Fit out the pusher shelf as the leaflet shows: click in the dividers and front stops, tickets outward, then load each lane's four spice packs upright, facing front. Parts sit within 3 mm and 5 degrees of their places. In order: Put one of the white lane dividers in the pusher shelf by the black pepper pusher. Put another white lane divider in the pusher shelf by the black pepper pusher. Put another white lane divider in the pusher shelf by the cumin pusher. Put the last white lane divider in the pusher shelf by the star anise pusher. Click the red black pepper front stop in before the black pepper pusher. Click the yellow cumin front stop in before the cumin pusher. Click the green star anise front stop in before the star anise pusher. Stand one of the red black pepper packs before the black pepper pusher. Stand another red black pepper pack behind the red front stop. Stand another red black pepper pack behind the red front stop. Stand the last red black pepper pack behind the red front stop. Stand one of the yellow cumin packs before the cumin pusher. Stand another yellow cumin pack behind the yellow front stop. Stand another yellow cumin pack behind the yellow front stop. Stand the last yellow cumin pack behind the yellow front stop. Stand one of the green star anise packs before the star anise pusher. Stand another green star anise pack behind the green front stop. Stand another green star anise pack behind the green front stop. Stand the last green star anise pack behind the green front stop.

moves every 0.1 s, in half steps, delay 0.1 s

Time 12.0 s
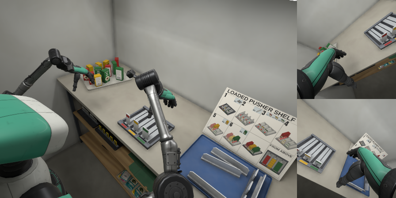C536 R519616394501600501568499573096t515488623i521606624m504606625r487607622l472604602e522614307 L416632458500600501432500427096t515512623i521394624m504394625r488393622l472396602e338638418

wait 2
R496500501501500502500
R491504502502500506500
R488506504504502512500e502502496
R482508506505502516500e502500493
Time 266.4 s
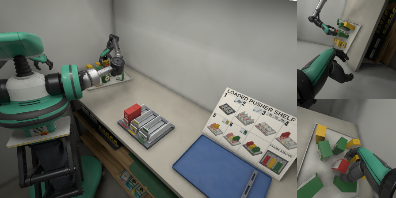C536 R424661586519598503403520488058t515511624i524583625m506583625r490540566l479539559e455628513 L322649532485591538407500464050t515486625i524421626m506420626r490460566l478461559e254654466

R500518497
R502510499
R500506500
hold
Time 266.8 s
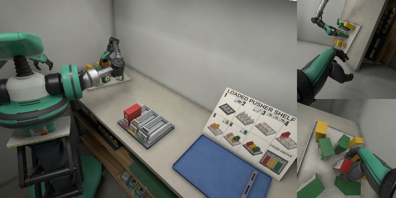C536 R424666585519598503403520488058t515511624i524583625m506583625r490540566l479539559e456629512 L322649532485591538407500464050t515486625i524421626m506420626r490460566l478461559e254654466

hold
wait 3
Rt500506500i500495500m500495500
hold
Ri500495500m500495500
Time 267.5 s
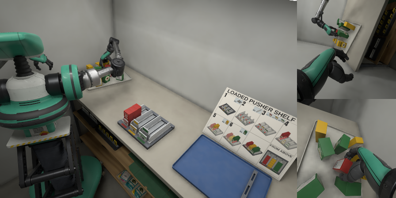C536 R424666586519598503403520488053t515513624i524581625m506581626r490540566l479539559e456630512 L322649532485591538407500464050t515486625i524421626m506420626r490460566l478461559e254654466

Rt500504500i500495500m500495500
Rt500504500i500495500m500495500
Rt500499500i500495500m500495500
Rt501507499m500497499
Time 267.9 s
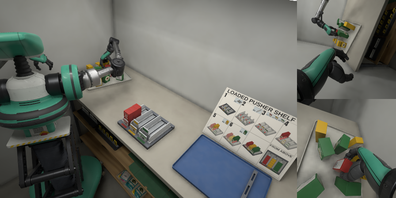C536 R424666586519598503403520488045t515516625i524576626m506576626r490540566l479539559e456630512 L322649532485591538407500464050t515486625i524421626m506420626r490460566l478461559e254654466

Rt502524495i499490498m500490497r500500498l500500498
Rt504540488i498484496m499484494r500500497
Rt504542485i498480495m499481493l501500497
Rt504541485i497477494m499478492r500500497
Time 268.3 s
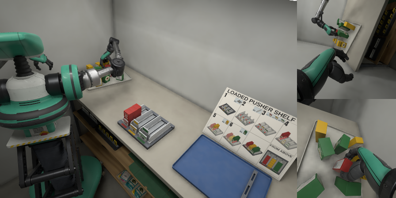C536 R424666586519598503403520488040t515520624i524575625m506575625r490540564l479539558e456630512 L322649532485591538407500464050t515486625i524421626m506420626r490460566l478461559e254654466

Rr500500497l501501497
hold
Ri498477494r500500497l500500498
R500496500l500500498
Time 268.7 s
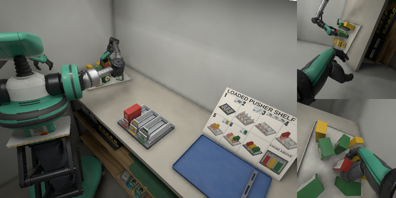C536 R424666586519598503403520488040t515520624i523575625m506574625r491540561l479540555e456630512 L322649532485591538407500464050t515486625i524421626m506420626r490460566l478461559e254654466

R500488500r499500497l500500498
R500466500
R500438500r499501498l500501498
R499422498e489468508
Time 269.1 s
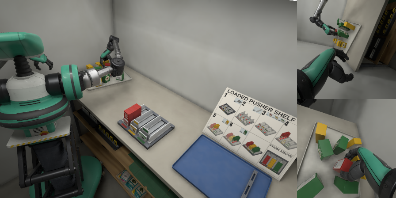C536 R424661586519598503403519488040t515520624i523575625m506574625r490540558l479540553e455629512 L322649532485591538407500464050t515486625i524421626m506420626r490460566l478461559e254654466

R499418498e484468512
R500420500r500502499l500501499
R500428500
R500440500
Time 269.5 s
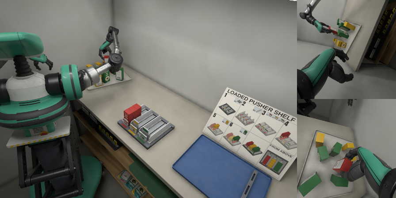C536 R424644586519598503403519488039t515520624i523575625m506574625r490542557l478541551e452623515 L322649532485591538407500464050t515486625i524421626m506420626r490460566l478461559e254654466

R500454500
R500468500
R500480500
R500490500
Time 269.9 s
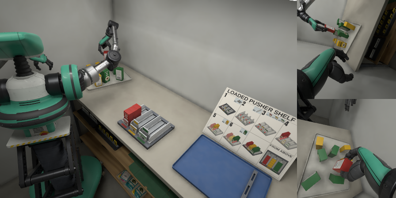C536 R424635586519598503403519488039t515520624i523575625m506574625r490542556l478542551e448619517 L322649532485591538407500464050t515486625i524421626m506420626r490460566l478461559e254654466

hold
hold
R499498498
Rt503541484r500501499
hold
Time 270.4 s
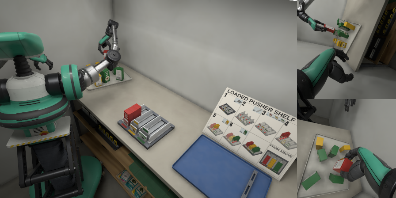C536 R424634586519598503403519488039t515520624i523575625m506574625r490542556l478542551e447618518 L322649532485591538407500464050t515486625i524421626m506420626r490460566l478461559e254654466

hold
B500500498
B499499492
B498498483
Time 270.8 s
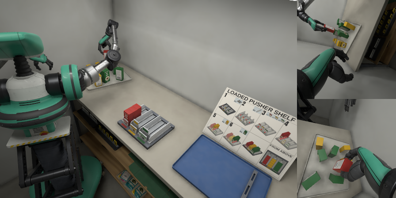C536 R424634585519598503403520488039t514520624i523575625m506575625r490543556l478542551e448618517 L322649532485591538407500464050t515486625i524421626m506420626r490460566l478461559e255654466

B496497474
B495496465
R503498498 B494495456
B493495448
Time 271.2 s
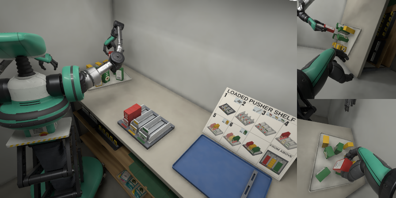C536 R438634579520598501402520496039t514520624i523575625m506575625r490543556l478542551e456618510 L332649534488591539404500471050t515486625i524421626m506420626r490460566l478461559e260654473

B492494442
B491493436
B490493430
B490492425
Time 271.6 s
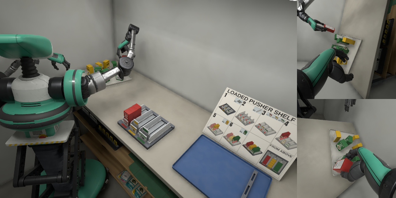C536 R467634561520598498403520513039t514520624i523575625m506575625r490543556l478542551e473618490 L355649535495591540401500488050t515486625i524421626m506420626r490460566l478461559e274654487

B489492422
B489492420
B489492418
B489491418
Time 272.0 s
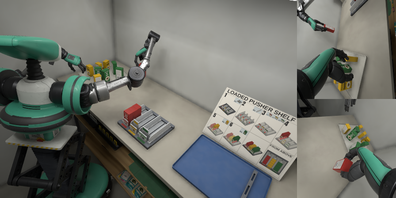C536 R501634530518598494408519535039t514520624i523575625m506575625r490543556l478542551e491618458 L386649530504591540401499512050t515486625i524421626m506420626r490460566l478461559e296654502

B488492419
B489492421
B489492424
R498498501499500498500 B490492429
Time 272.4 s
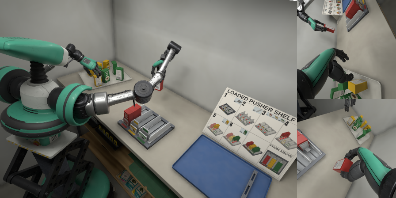C536 R528634488516598489420519556039t514520624i523575625m506575625r490543556l478542551e500618422 L417649517514591538407499536050t515486625i524421626m506420626r490460566l478461559e322654512

B491493434
B492494439
B492495446
B493495453
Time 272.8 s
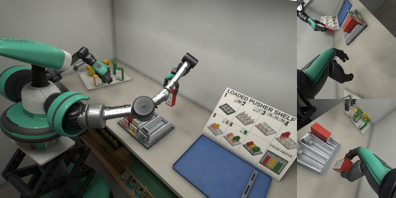C536 R543634451514598486433520571039t514520624i523575625m506575625r490543556l478542551e502618391 L439649501521591535416499554050t515486625i524421626m506420626r490460566l478461559e345654515

B495495461
B496497470
B497498480
R497498502 B499499489
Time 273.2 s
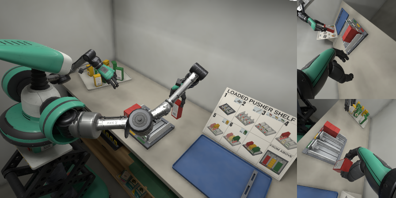C536 R547634426512598484442520579039t514520624i523575625m506575625r490543556l478542551e499618373 L450649489525591532423499563050t515486625i524421626m506420626r490460566l478461559e359654515

hold
hold
hold
hold
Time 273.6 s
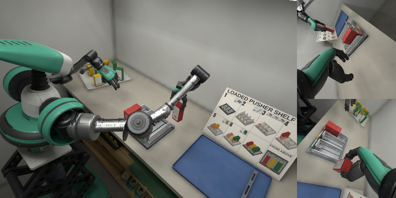C536 R547634423512598484443520580039t514520624i523575625m506575625r490543556l478542551e499618370 L452649487526591531424500565050t515486625i524421626m506420626r490460566l478461559e361654515

R494498515500510500500
R488498531500520500500
R482500546500528500500
R479500553500534500500
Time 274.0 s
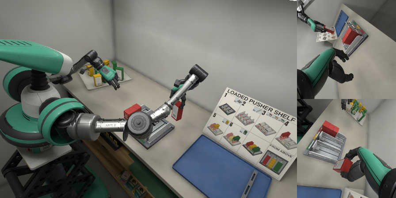C536 R546634426511598483449520584039t514520624i523575625m506575625r490543556l478542551e499618370 L452649487526591531424500565050t515486625i524421626m506420626r490460566l478461559e361654515

R481500554500538500500
R479498553503538500500t505540485
R479498548503538500500
R479498546502536499500
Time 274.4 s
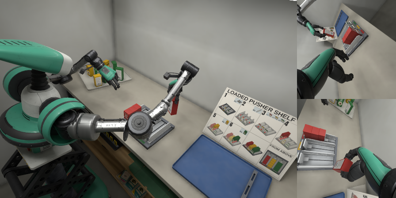C536 R542634438506598481474520594039t514520624i523574625m506575625r490543556l478542551e499620371 L452649487526591531424500565050t515486625i524421626m506420626r490460566l478461559e361654515

R480500543500536500500
R478500541500538500500
R478500537502538499500
R478500534502538499500e498496494
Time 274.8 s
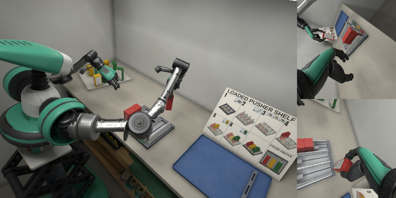C536 R537634447500598480501520598039t514520624i523574625m506574625r490543556l478542551e499620372 L452649487526591531424500565050t515486625i524421626m506420626r490460566l478461559e361654515

R477498530500538500500
R476498528501536502500
R475500526503536500500
R476500521500538500500
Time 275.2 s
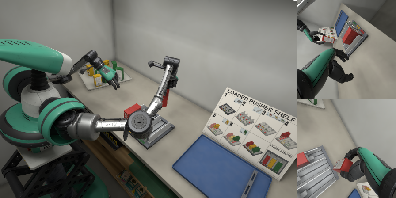C536 R532634454495598481529519594039t514520624i523574625m506574625r490543556l478542551e499619372 L452649487526591531424500565050t515486625i524421626m506420626r490460566l478461559e361654515

R475498516500538500500
R474498515500538500500
R471498512500536500500
R470498507500536500500
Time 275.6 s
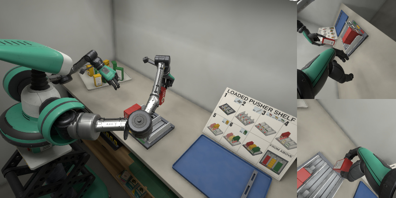C536 R526634458490598484554519582039t514520624i523574625m506574625r490543556l478542551e499619373 L452649487526591531424500565050t515486625i524421626m506420626r490460566l478461559e361654515

R470500503500538500500
R468500501500538500500e500492503
R469498498500538500500e498486501
R468498494500538500500e499490506
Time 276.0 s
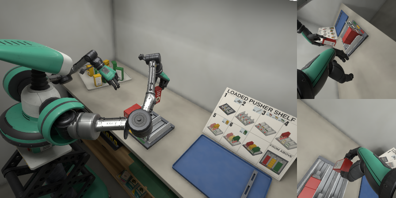C536 R520634460486598488575518564039t514520624i523574625m506574625r490543556l478542551e499618373 L452649487526591531424500565050t515486625i524421626m506420626r490460566l478461559e361654515

R466498491500536500500
R464500489498536501500
R462498486498538501500
R462500483499538498500
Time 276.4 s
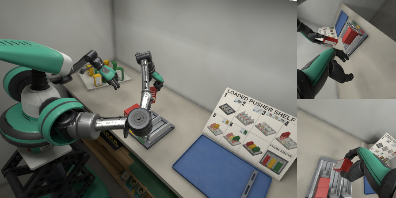C536 R512634458484598493590518541039t514520624i523574625m506574625r490543556l478542551e499617374 L452649487526591531424500565050t515486625i524421626m506420626r490460566l478461559e361654515

R460498480499536498500e497482500
R459498478498536501500e495468494
R458498474498538501500e493464490 Le500500500
R456500471498538501500e491466492
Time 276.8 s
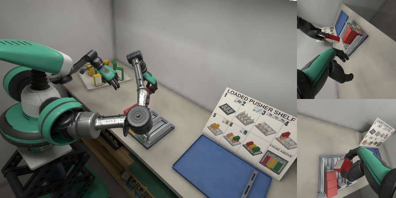C536 R504634454483598497597517514039t514520624i523574625m506574625r490543556l478542551e498613373 L452649487526591531424500565050t515486625i524421626m506420626r490460566l478461559e361654515

R454498469500538500500e490464490
R454498469500538500500e486456488
R454498465498538501500e482450483
R452500463498538501500e480450483
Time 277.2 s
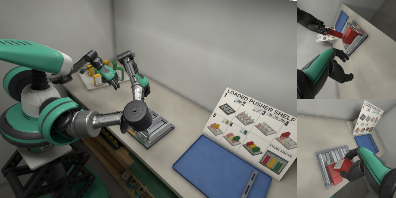C536 R494634448483599503597517485039t514520624i523574625m506574625r490543556l478542551e496605370 L452649487526591531424500565050t515486625i524421626m506420626r490460566l478461559e361654515

R451498462498536501500e477450482
R450498460498536501500e476454485
R450498460498538501500e475456486
R450498460498536501500e476462488
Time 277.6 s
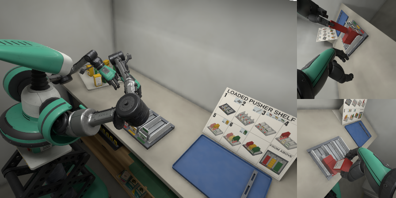C536 R484635440485599507590517459039t514520624i523574625m506574625r490543556l478542551e491595366 L452649487526591531424500565050t515486625i524421626m506420626r490460566l478461559e361654515

R452504463498532501500e483474490
R459514468498528501500e491486494
R470532477498522501500e499498498
R481550484498514501500
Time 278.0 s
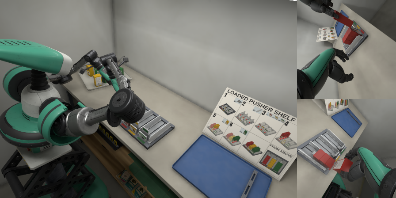C536 R474636432487599511577517438039t514520624i523574625m506574625r490543556l478542551e488589364 L452649487526591531424500565050t515486625i524421626m506420626r490460566l478461559e361654515

R487552490498508501500
R492542493498504501500
R495528496
R496516498501502502500
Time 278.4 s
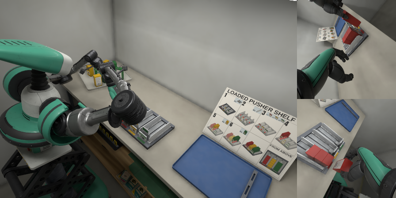C536 R471647429488599511572516432039t514520624i523574625m506574625r490543556l478542551e489591364 L452649487526591531424500565050t515486625i524421626m506420626r490460566l478461559e361654515

hold
R500502500500500500500
hold
hold
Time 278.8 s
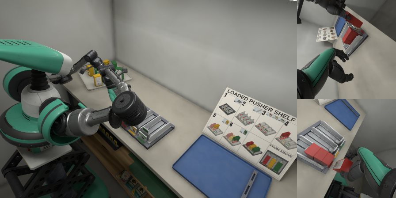C536 R471649429487599511571517432039t514520624i523574625m506574625r490543556l478542551e490592364 L452649487526591531424500565050t515486625i524421626m506420626r490460566l478461559e361654515

hold
R516502515500502497500
R531504532
R534504535502502496500
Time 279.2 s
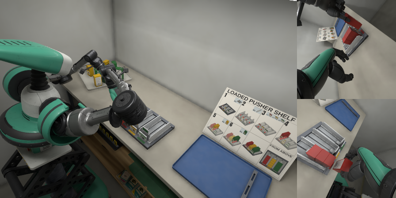C536 R473649431489599511571516431039t514520624i523574625m506574625r490543556l478542551e490592365 L452649487526591531424500565050t515486625i524421626m506420626r490460566l478461559e361654515

R530504530505500494500
R528504527508500491500e499496508
R529506528511500492500e499498508
R529504528510500493500e500500510
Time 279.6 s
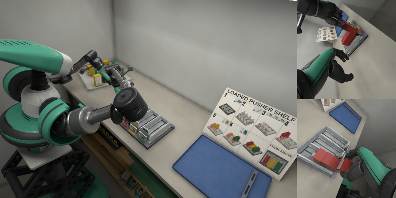C536 R479650438493599515571516431039t514520624i523574625m506574625r490543556l478542551e490592369 L452649487526591531424500565050t515486625i524421626m506420626r490460566l478461559e361654515

R525506526507500492500e501500512
R516514518505500494500e502502506
R508522507e504506502
R500530500e506508501
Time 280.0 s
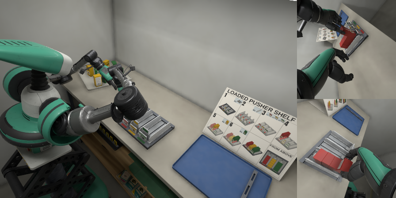C536 R484653443497598519572515432039t515520624i523574625m506574625r490543556l478542551e490592371 L452649487526591531424500565050t515486625i524421626m506420626r490460566l478461559e361654515

R499536498
R498536497
R499532498
R499528498500500503500
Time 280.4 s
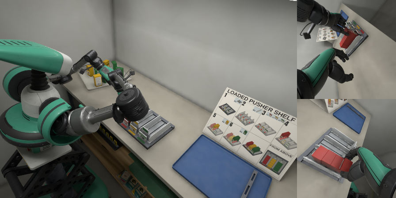C536 R484660442497598519572516432039t515520624i523574625m506574625r490543556l478542551e492594372 L452649487526591531424500565050t515486625i524421626m506420626r490460566l478461559e361654515

R498522497498500504500
R496516495497500502500
R496512495495500504500
R495508496496500505500
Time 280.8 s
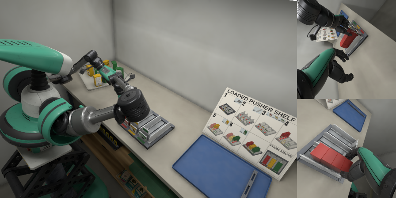C536 R483664442495598517571516432039t515520624i523574625m506574625r490543556l478542551e492596373 L452649487526591531424500565050t515486625i524421626m506420626r490460566l478461559e361654515

R495508496496500505500
R496508495
hold
R499508498498498501500
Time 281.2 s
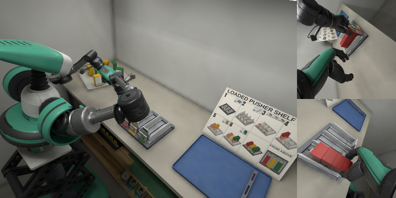C536 R482664441493599516571516431039t515520624i523574625m506574625r490543556l478542551e493596373 L452649487526591531424500565050t515486625i524421626m506420626r490460566l478461559e361654515

hold
R499508498498500501500
hold
Rt503532490i499483496m500484496
R499504498t501511498i500494499m500494499
R499502498t500499500i500501500m500501500
R500502500t500499500
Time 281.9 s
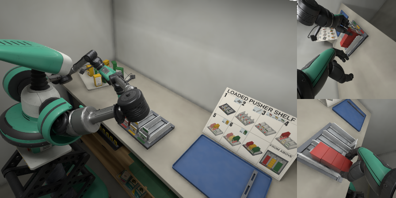C536 R482664441492599515571516431040t515519624i524574625m506574625r490543556l478542551e493596373 L452649487526591531424500565050t515486625i524421626m506420626r490460566l478461559e361654515

R500500500t500499500i499502500m500502500
R500492500t500499500i500502500m500502500
R500480500t500495500i500506500m500506500r500499501l500499501
R500468500r500499502
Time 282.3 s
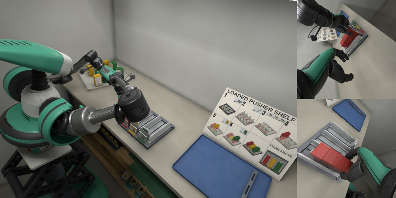C536 R482664441492599515571516431046t515516624i523577626m506577625r490543556l478542551e493596373 L452649487526591531424500565050t515486625i524421626m506420626r490460566l478461559e361654515

R500460500t501497500i500503500m500503500r500498506l500499504e491482494
R498456501t501500500i500499500m500499500r500499504l500499504
R497456500t500502500r500497505l501499506
R500464500r500498504l501499504
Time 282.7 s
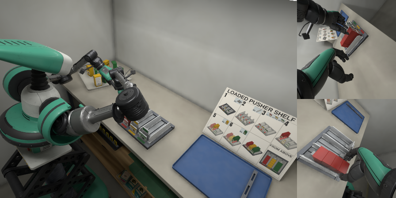C536 R482655441492599515571516431054t515512624i524581626m506581625r490541560l478540554e491593372 L452648487526591531424500565050t515486625i524421626m506420626r490460566l478461559e361654515

R502472499t500501500l501499504
R500480500r500500502l500500502
R500488500
R500494500r500501501l500500501
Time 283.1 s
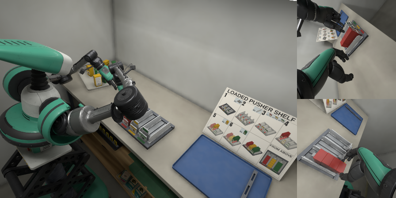C536 R482649441492599515571516431051t515513624i524580626m506580625r490539564l479539559e490591371 L452649487526591531424500565050t515486625i524421626m506420626r490460566l478461559e361654515

Rr500501501
Rr500501501
hold
hold
L501500514498490501500t500505500i500494500m500495500
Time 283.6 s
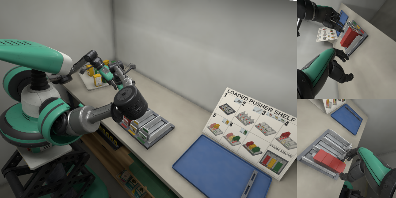C536 R482648441492599515571516431051t515514624i524580626m506580625r490540566l478539560e490591371 L452649487526591531424500565050t515486625i524421626m506420626r490460566l478461559e361654515

L504500532497480502500t500506500i500493500m500494500
L508500547495472504500
L508500554494466505500
L507502560494464505500
